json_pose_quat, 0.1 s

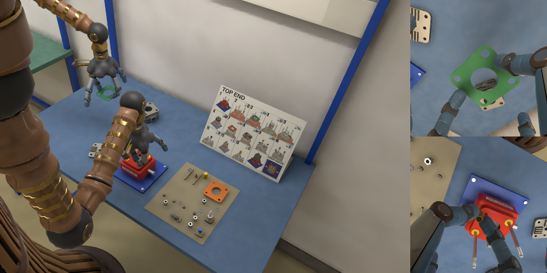R 437 -2 171, 0 0 -100, 2 100 0, 7, tips 0 -12 178, 132 0 169, 0 15 178, -121 0 174. L 517 417 206, 0 0 -100, -33 94 0, 66, tips 0 43 178, 116 0 177, 0 -42 178, -117 0 176. Base. Camera 73 -745 1108, 49 52 -69, 78 -62 9
{"right": {"position": [0.437, -0.002, 0.171], "rotation": [0.001, -0.010, -1.000, -0.001], "gripper": 0.007, "thumb": [0.000, -0.012, 0.178], "index": [0.132, 0.000, 0.169], "middle": [0.000, 0.015, 0.178], "ring": [-0.121, 0.000, 0.174]}, "left": {"position": [0.517, 0.417, 0.206], "rotation": [0.002, 0.167, -0.986, 0.000], "gripper": 0.066, "thumb": [0.000, 0.043, 0.178], "index": [0.116, 0.000, 0.177], "middle": [0.000, -0.042, 0.178], "ring": [-0.117, 0.000, 0.176]}, "base": [0.000, 0.000, 0.000]}

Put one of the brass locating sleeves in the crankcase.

{"right": {"position": [0.436, 0.043, 0.192], "rotation": [0.001, -0.014, -1.000, 0.000], "gripper": 0.000, "thumb": [0.000, -0.008, 0.176], "index": [0.133, 0.000, 0.168], "middle": [0.000, 0.009, 0.175], "ring": [-0.122, 0.000, 0.174]}, "left": {"position": [0.518, 0.416, 0.206], "gripper": 0.051, "thumb": [0.000, 0.033, 0.174], "middle": [0.000, -0.025, 0.171], "ring": [-0.116, 0.000, 0.177]}}
